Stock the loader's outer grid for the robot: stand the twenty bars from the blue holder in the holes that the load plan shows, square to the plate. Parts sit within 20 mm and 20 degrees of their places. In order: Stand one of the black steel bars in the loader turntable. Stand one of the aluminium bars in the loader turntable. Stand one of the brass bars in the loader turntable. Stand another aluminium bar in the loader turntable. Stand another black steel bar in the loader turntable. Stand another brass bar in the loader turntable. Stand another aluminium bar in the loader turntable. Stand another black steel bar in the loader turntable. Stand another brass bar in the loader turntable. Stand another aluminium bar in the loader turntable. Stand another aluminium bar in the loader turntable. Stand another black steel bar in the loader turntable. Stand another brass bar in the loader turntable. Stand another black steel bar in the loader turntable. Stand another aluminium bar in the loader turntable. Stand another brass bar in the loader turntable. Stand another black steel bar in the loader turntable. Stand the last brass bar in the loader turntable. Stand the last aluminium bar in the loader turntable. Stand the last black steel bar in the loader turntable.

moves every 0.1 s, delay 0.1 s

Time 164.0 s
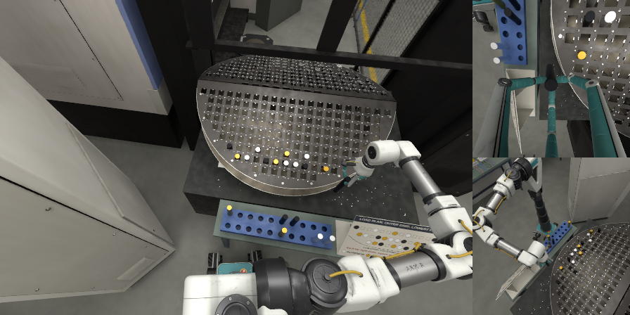C561 R633745360502600506559494581020t500482698i514509699m487509699e645656267

R508492561503506499500e484499553
R506499550e484496547
R505502538e485495539
R503500522i447468464
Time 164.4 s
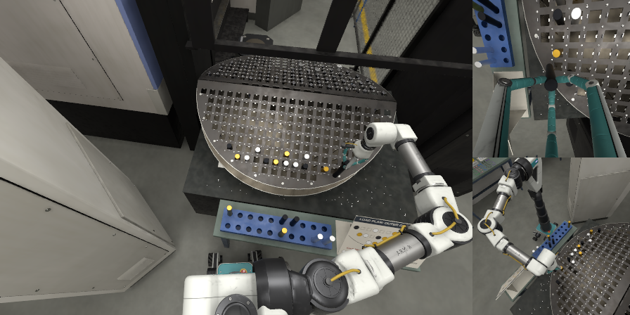C561 R636744379502600508563493577020t500482698i514509699m487509699e640657283

hold
hold
hold
hold
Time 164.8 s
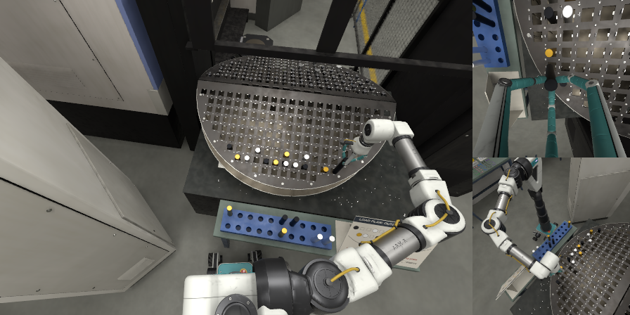C561 R637746383503600508563492577020t500482698i513509699m487509699e638658288

R499499500501500501500
R500502501502500501500
R500504501
R499503502
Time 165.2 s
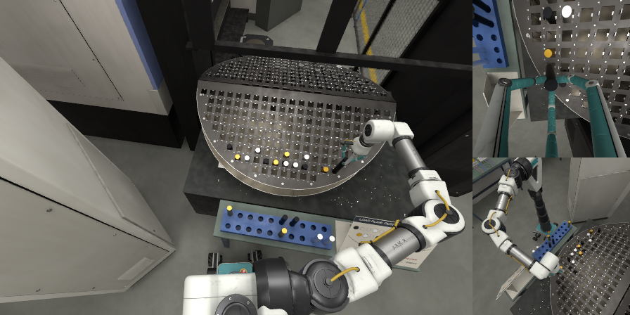C561 R637747384502600509563492577020t500482698i513509699m487509699e638658288

R499501504
R499500506502500500500
R498504500506500499500
R497511492511500498500
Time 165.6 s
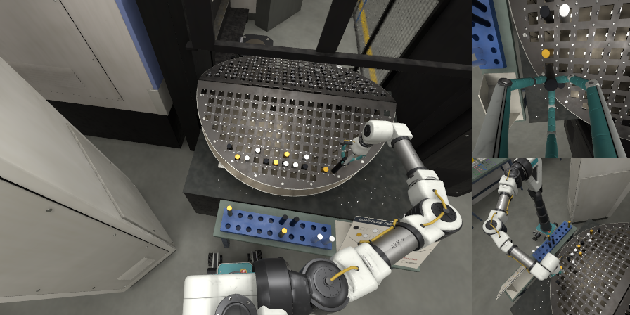C561 R638749386502599511563491577020t500482698i513509699m487509699e638659289

R497523485515500497500t500540482
R496535482518500497500
R495546485519500498500
R495552490518500498500
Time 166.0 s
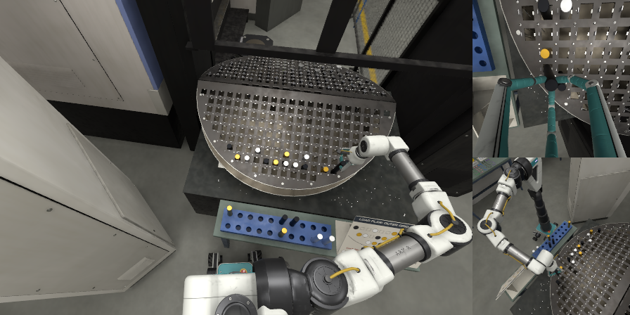C561 R637758383505597525563477574020t500482698i513509699m487509699e641660281

R496551497513500499500
R498544503
R498533506
R499523505
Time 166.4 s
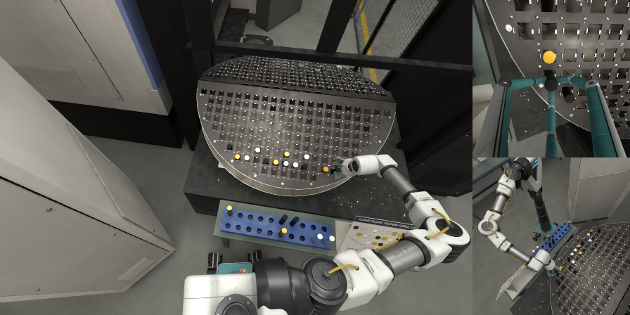C561 R637775384506593537563467571020t500482698i513509699m487509699e642663277

R499512502m551470465
hold
hold
hold
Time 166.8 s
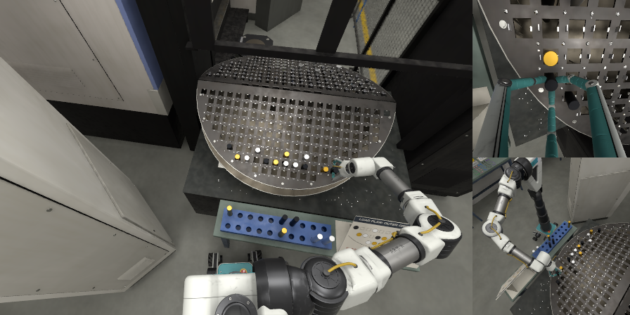C561 R637780385506592538563467571020t500482698i513509699m487509699e640666280

R498497499
hold
R498499499t500530488i458474475m540476477
Rt500511497i485490494m515491494
R499500499t500499500i501500500m499500500
R499499499t500499500i501501500m499501500
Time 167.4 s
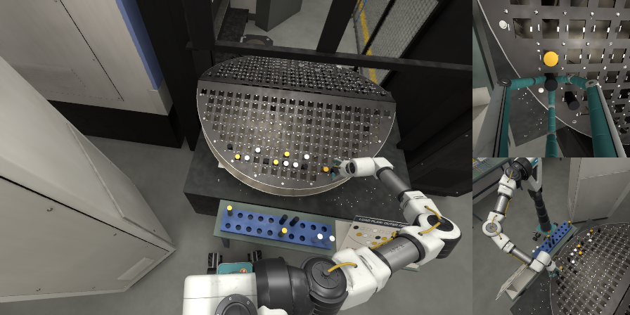C561 R637780386506592538563467570022t500481698i514509700m486509699e641667281

R499496498t500499500i501501500m499501500
R498482493t500499500i501501500m499501500
R496467484499500500500t500495500i506503500m494504500
R494464466497498500500t500491501i509504500m492504500
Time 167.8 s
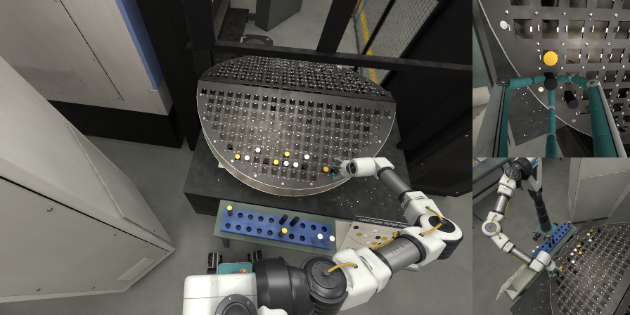C561 R637778385506592538563467570027t500478698i516511700m484510699e641666280

R491473449494496500500t500492501
R489489437491494500500t500497501
R487503432490493500500t500502500
R487512430489493500500t500502500
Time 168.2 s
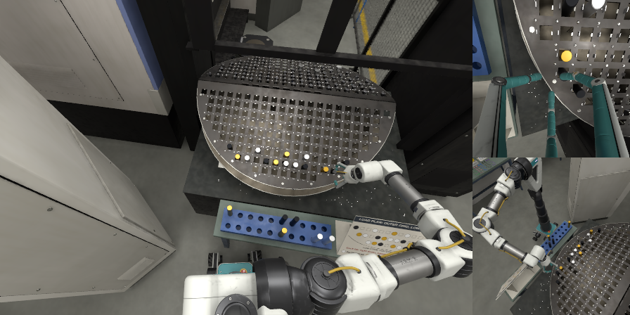C561 R635770370505594533560471575044t500470699i525514700m476514700e645660269

R487517429489493501500
R487518429489493501500e503492471
R487518429489493501500e503493473
R486518430489493500500e501494474
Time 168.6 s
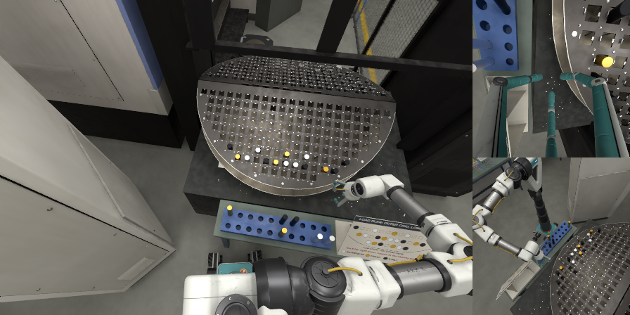C561 R631776347502597522554480582043t500472699i525514700m476514700e647656259

R487519429489493500500
R486520430489493501500
R487522431489493501500
R487525434489494501500
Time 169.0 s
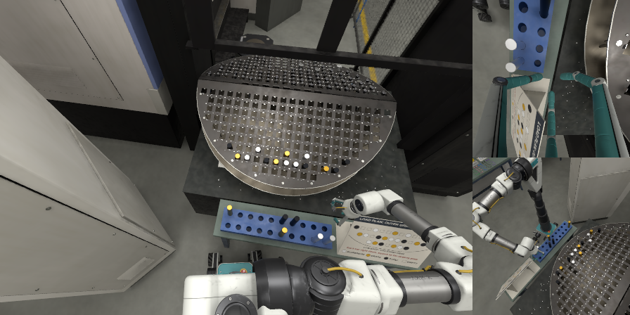C561 R628781324501599511547490588043t500472699i525514700m476514700e647652251

R489527439490494500500
R490525451493496500500
R492522463
R495514478498499500500
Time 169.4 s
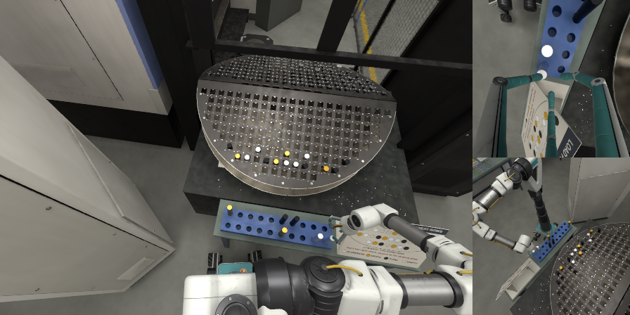C561 R625790306500600502542498591043t500472699i525514700m476514700e647651249

R496507488
hold
hold
hold
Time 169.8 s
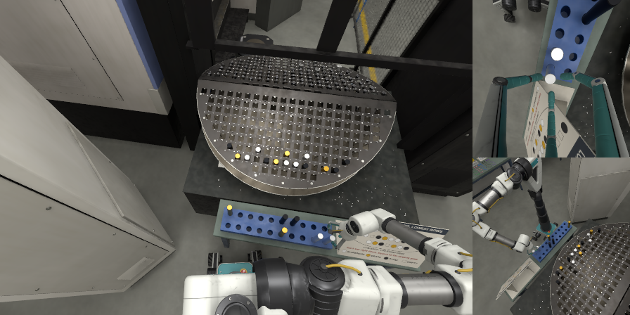C561 R624793302500600500541500591043t500472699i525514700m476514700e647651249

hold
R499508499t500504500i495497499m504497500
R499517500
R499523500t500504500i495497500m504497500
R499522500500500500500t500504500i496498500m504498500
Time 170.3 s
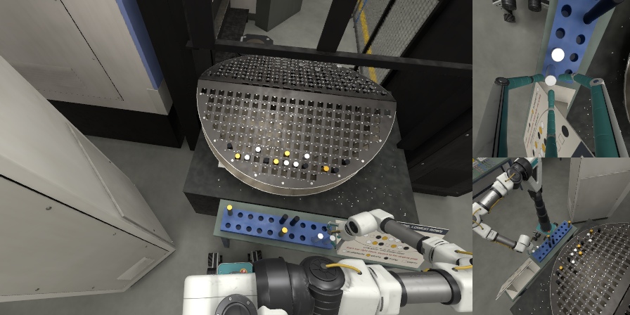C561 R624796302500600500541500591035t500475699i520512699m480512699e647652251

R498515499t500504500i496498500m504498500
Rt500504500i496497500m504498500
R498502499t500504500i496497500m504497500
R499500499t500499500i496497500m504497500
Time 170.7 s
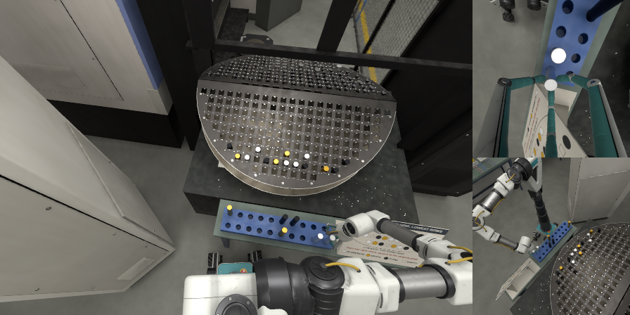C561 R624801302500600500541500591026t500480699i516510700m484509700e647656255

Rt500515495i481489492m519489492
Rt500532487i462479480m538479480
Rt500545478i449471466m551471466
Rt500543479i450471467
R498495499t500541481i450470467
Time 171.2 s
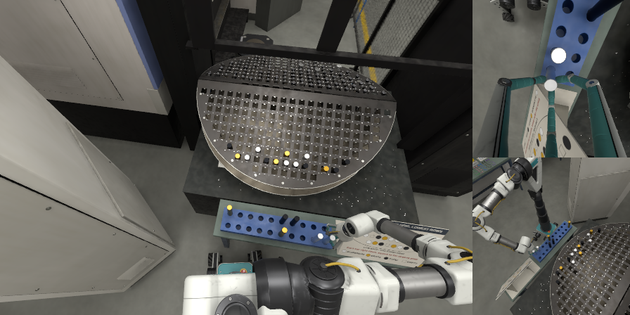C561 R624801302500600500541500591021t500482698i514509699m486509699e647656255

R498479499t500540482i450469467m550469467
R498460499
R498441499
R498429498
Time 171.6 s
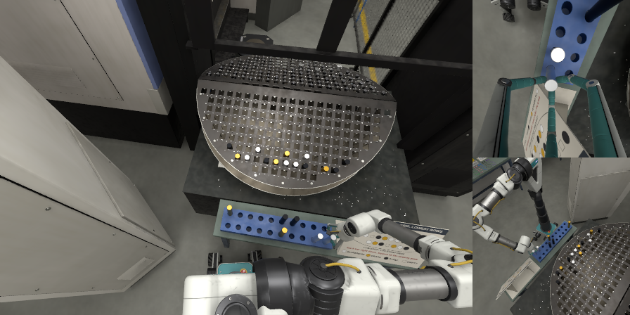C561 R624797302500600500541500591020t500483697i514509699m487509699e647653252

R497423499e495468455
R495422502
R491423505
R486424508500500501500
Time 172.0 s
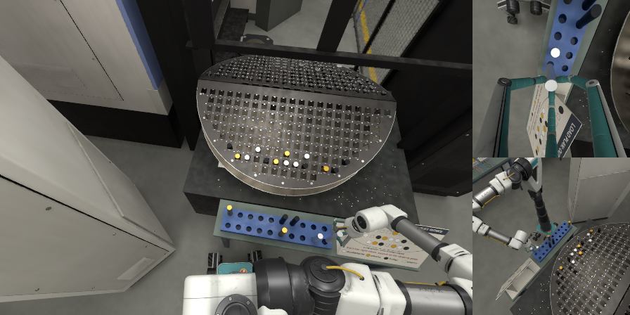C561 R623774302500600500541499591020t500483697i514509699m487509699e646643238

R478427514497500502500
R471432521495500504500
R462442529494500505500t500539482m549468466
R454453535494500505500
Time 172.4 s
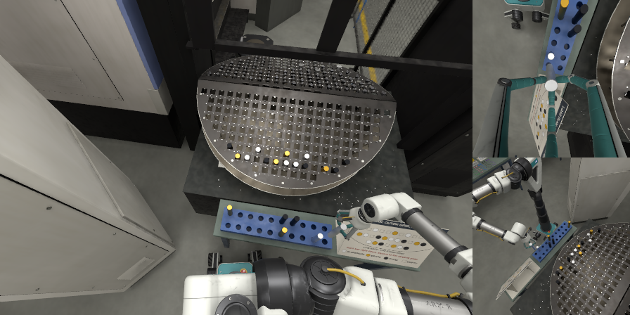C561 R618751306499600499542502591020t500483697i514509699m487509699e645638233

R447467540
R442478543
R439489544500500500500
R437496544502500499500
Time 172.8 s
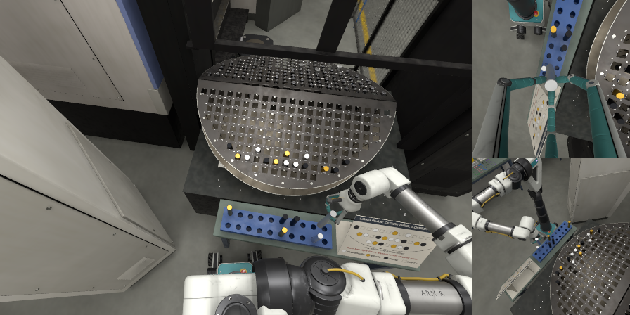C561 R603739318494600494541508591020t500482697i513509699m486509699e647645246

R436500544504500498500
R436501544506500497500
R436501544507500497500i451468466e481530570
R436502543508500497500
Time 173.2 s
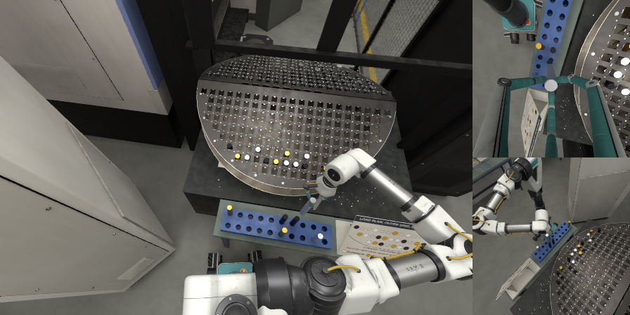C561 R583739332496600497541505591020t500482697i513509699m486508699e645658269

R436502543507500497500
R436502543507500497500
R436502544
R437502544504500499500
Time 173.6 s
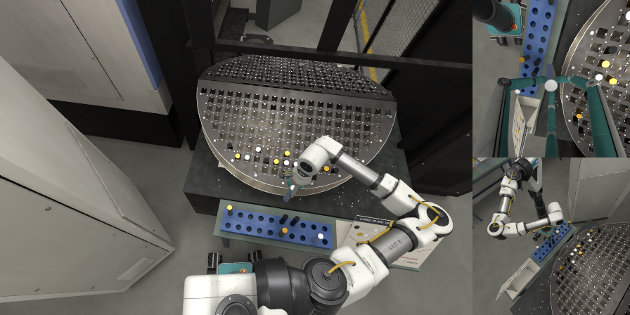C561 R564740346500600504541497591020t500482697i513509699m486508699e636666293

R437502544503500499500
R438502544
R440503546502500500500
R444504550502500500500
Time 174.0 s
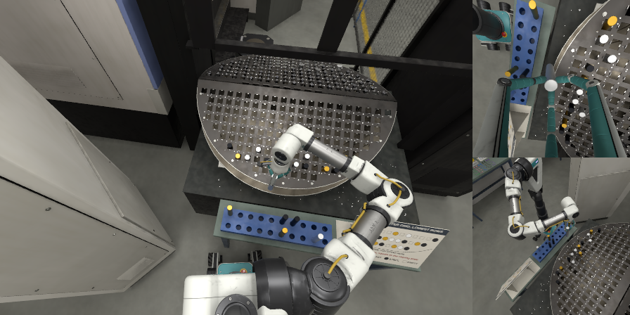C561 R545742361501600507541494591020t500482697i513509699m486508699e621673313

R458508554502500500500
R472511556
R487511549502500500500
R496509538
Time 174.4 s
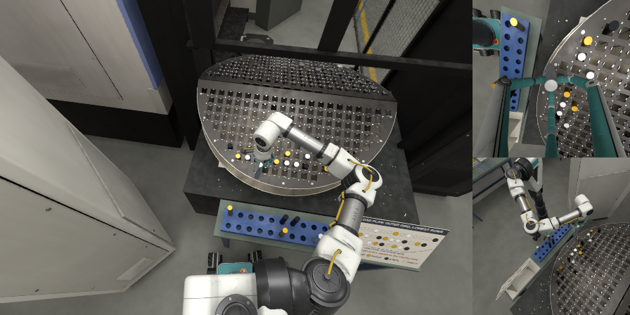C561 R531744378501600507541493591020t500482697i513509699m486508699e605675326

R501505523
hold
R500499503t500539483i452467466m550468466
hold
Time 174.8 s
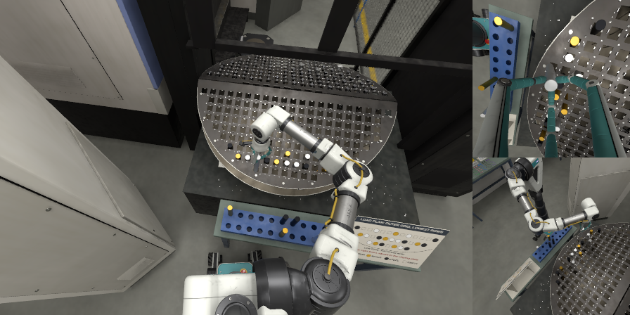C561 R530747387501600508541492591020t500482697i513509699m486508699e601676328

R499498499501500500500
hold
R499499499
R499504500500500499500
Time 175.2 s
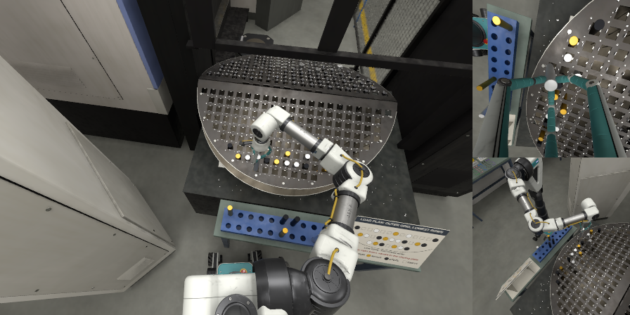C561 R530747388501600509541491591020t500482697i514508699m486508699e601676328

R499509502
R500510503
R500508503
R500504505
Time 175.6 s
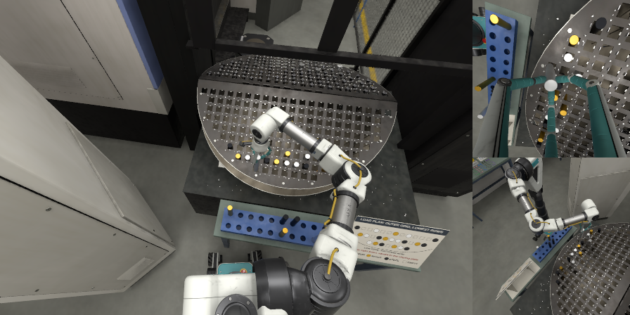C561 R530750389502600509541491591020t500482697i514508699m486508699e600677328

R500503506502500499500
R499506501505500499500
R497513493510500498500
R497525486514500498500
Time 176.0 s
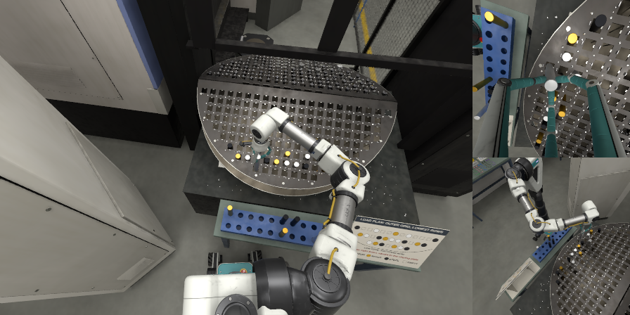C561 R531752391503599510541490591020t500482697i514508699m486508699e599677329

R497537483517500497500
R497549486517500497500
R496555490516500498500
R498553498512500499500
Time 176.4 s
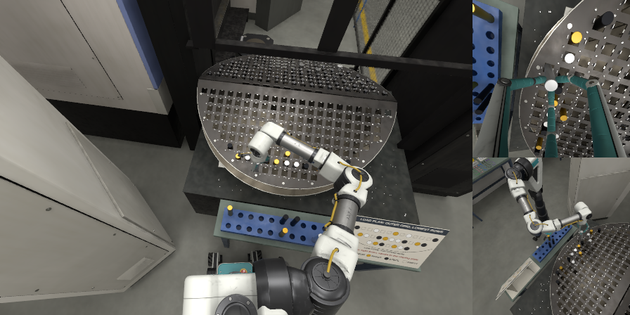C561 R530763388505597526541475588020t500482697i514508699m486508699e603682325

R499546504
R500535506
R500525505
R499514503
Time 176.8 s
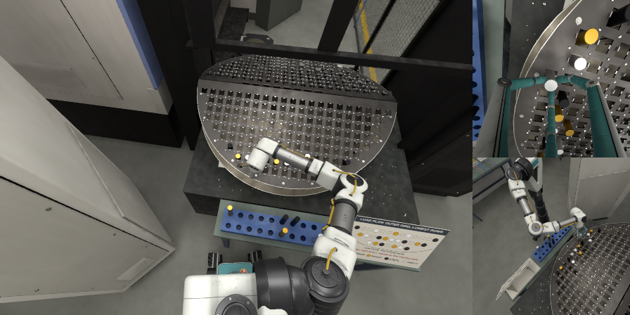C561 R530778389506594535541466585020t500482697i514508699m486508699e602689323

hold
Rt500538484i452466466m550468465
hold
hold
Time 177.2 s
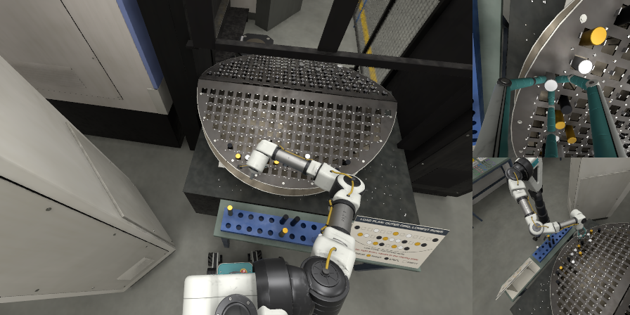C561 R530782390506593535541465585020t500482697i514508699m486508699e601691323

R500500499t500520493i473482486m527482486
R500501500t500501500i499500500m500500501
Rt500499500i500501500m499501500
R499497498t500499500i501501500m499501500
R498483493499500499500t500499500i501501500m499501500
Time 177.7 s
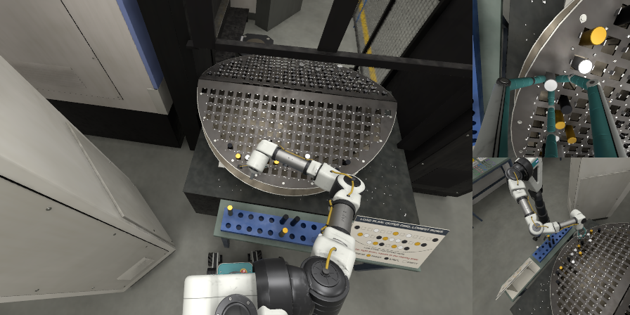C561 R530782390506593535541465585024t500480698i515509699m485509699e601691323

R495468485t500499500i502501500m498501500
R485465471496500500500t500492501i508504500m491505500
R473474458492500501500t500492501m492504500
R464492449489500502500t500495501
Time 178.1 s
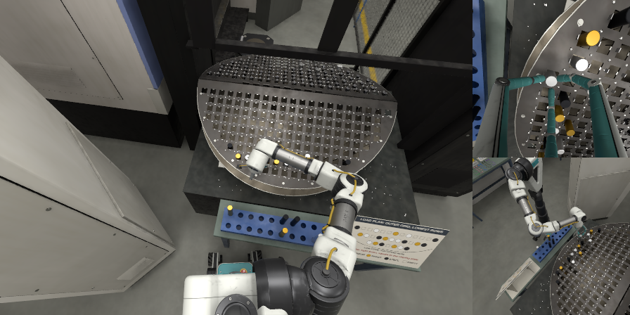C561 R529775386506594534541466585032t500476698i519511699m481511699e602688323

R459507446487500502500t500500501
R457516444487500502500
R456520445487500502500
R456522445487500502500
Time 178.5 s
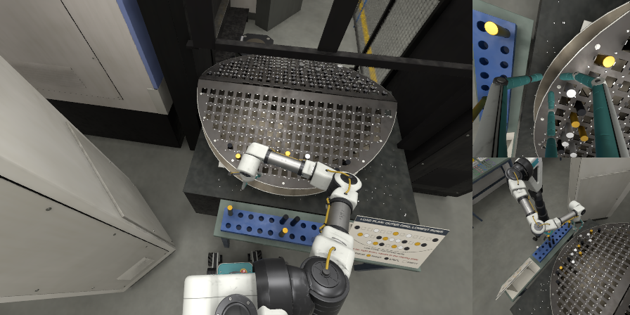C561 R517776370504597522541478589043t500472700i524514699m476514699e597691325

R456525446486500502500
R459528448487500502500
R462530452488500502500
R469527460491500502500
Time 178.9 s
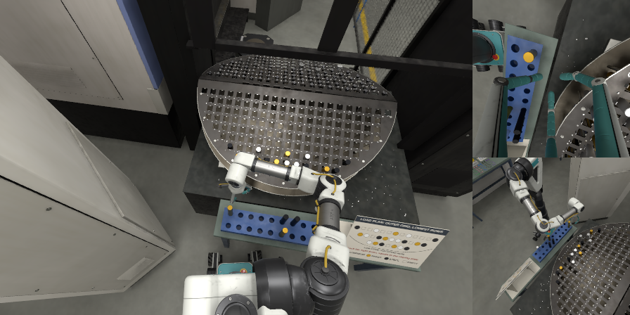C561 R504784352502600508541492591043t500472700i524514699m476514699e588698326

R477523470
R487515481
hold
hold
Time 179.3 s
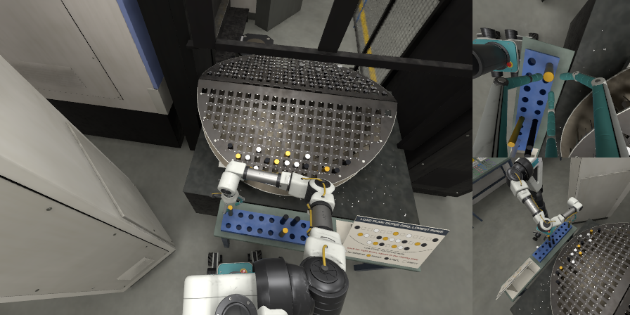C561 R496792341501600500541500591043t500472700i524514699m476514699e581704325

hold
hold
R499499499
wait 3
R499500500
hold
hold
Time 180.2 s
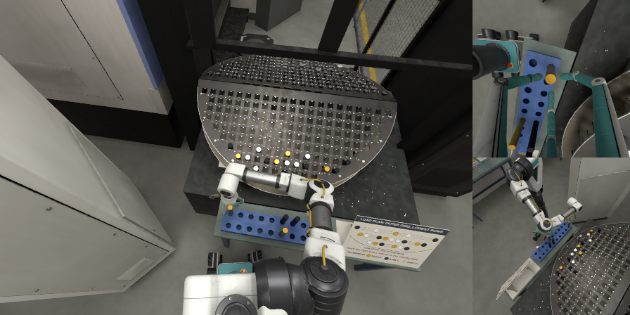C561 R495793340500600500542500591043t500472700i524514699m476514699e581705324

hold
R499508499t500503500i498499500m502499500
R499517499t500506500i496498500m504498500
R499523499
R499522499t500506500i496498500m504498500e498511492
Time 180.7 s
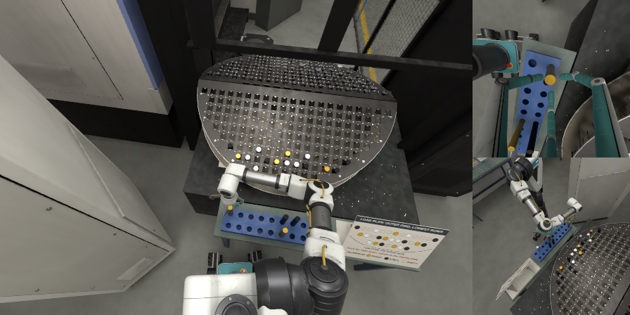C561 R495795340500600500542500591038t500475700i522513699m477513699e581706324

R499515499t500506500i496498500m504498500
Rt500501500i496498500m504498500
R500503499i496498500m504498500
Ri496498500m504498500
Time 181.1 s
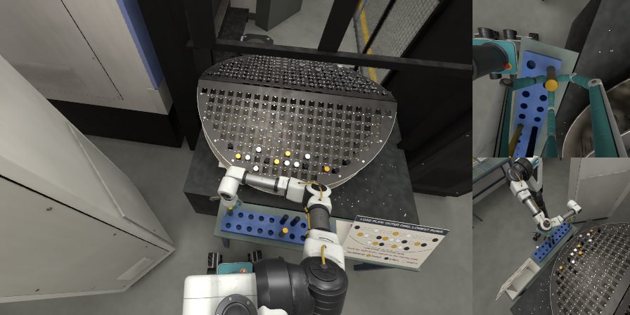C561 R495801340500600500541500591027t500481700i518510699m482510699e580709322

Ri496498500m504498500
Rt500509497i492495497m508495497
Rt500526491i471483487m528484487
Rt500540482i454473472m545474473
R499496499t500544479i449470466m550470467
R499481499t500542480
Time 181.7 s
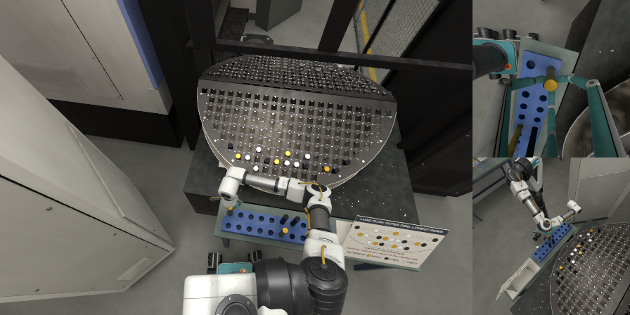C561 R495801340500600500541500591021t500482699i514509699m487509699e580709322

R499462499i449469466m549468467
R498442500
R499429500
R504425503
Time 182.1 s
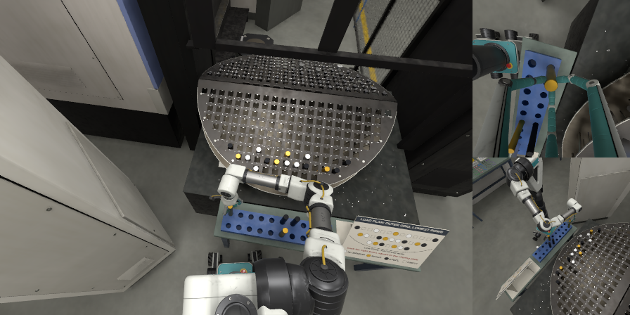C561 R495793340500600500542500591020t500483698i514509699m487509699e581706323

R511426507501500500500
R522432514
R532439520502500499500
R541448527502500499500
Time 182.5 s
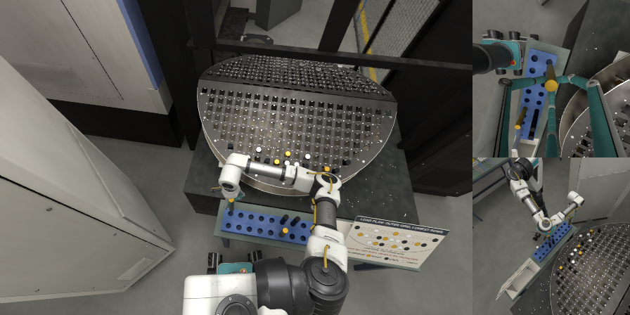C561 R499771342500600501542499591020t500483698i514509699m487509699e586696328

R548456531502500499500
R552462534503500499500
R554467535
R555470536503500499500
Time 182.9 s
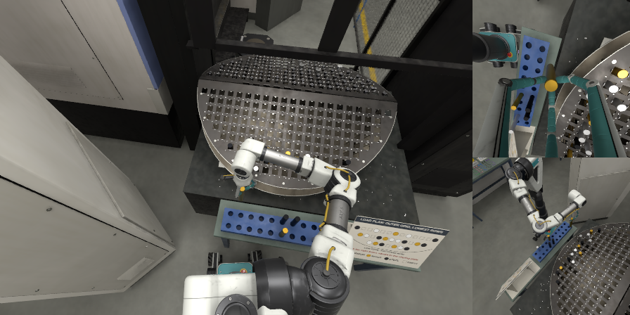C561 R513757352500600503541497591020t500483698i514509699m487509699e598686326

R555472537503500499500
R554474540503500499500
R551478543503500499500
R542486549503500499500t500540481i450468465
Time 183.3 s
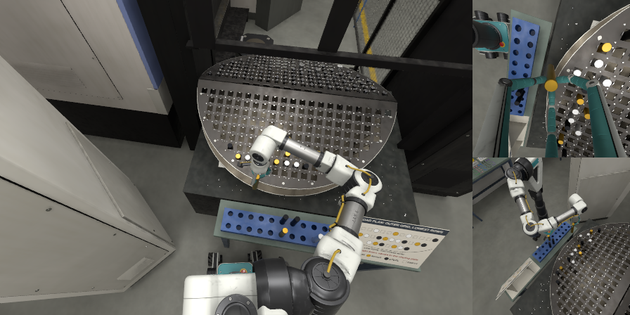C561 R530749364501600506541494591020t500483698i514509699m487509699e609678321

R532495551
R520501546
R511503537
R505502522
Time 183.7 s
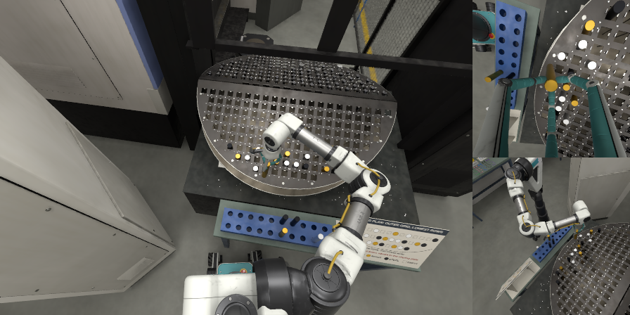C561 R542747380502600508541492591020t500483698i513509699m487509699e611675320

hold
R500497502
hold
R499496499501500500500
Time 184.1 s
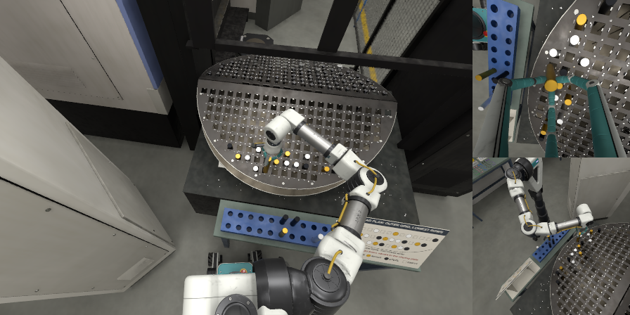C561 R543749385502600508541492591020t500483698i513509699m487509699e610676322

hold
hold
R498499499
R498501501500500499500
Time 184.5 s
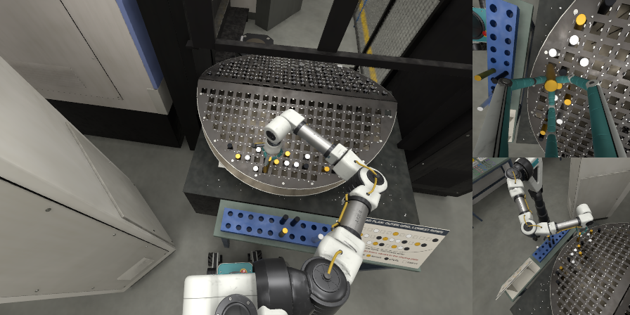C561 R543749386502600509541491591020t500483698i513509699m487509699e610676321

R498503502
R498503503
R499502504t500540482i450467465m550468466
R500501505502500500500
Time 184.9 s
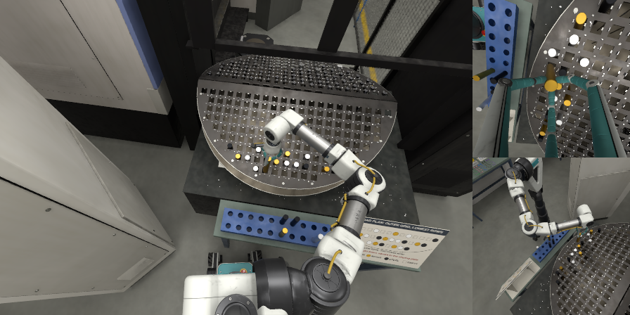C561 R543751387502600509541491591020t500483698i513509699m487509699e609676322

R499504500506500499500
R498511492510500498500
R497523485515500497500
R496535482518500497500
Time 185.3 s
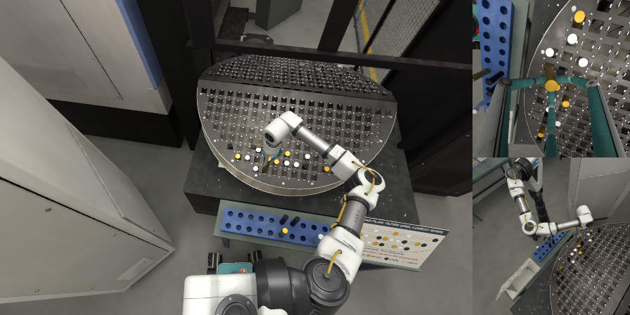C561 R543753387503599513541487590020t500482698i514509699m487509699e609677321

R496547485519500497500
R496553490518500498500
R497551498513500499500
R499545503508500499500
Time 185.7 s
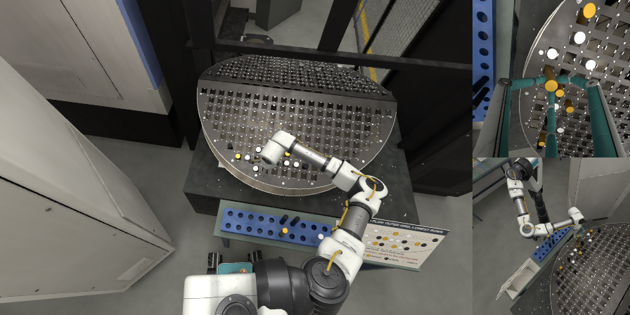C561 R543767385506595531541469586020t500482698i513509699m486509699e613683317

R499533505
R500524504
R499512502
hold
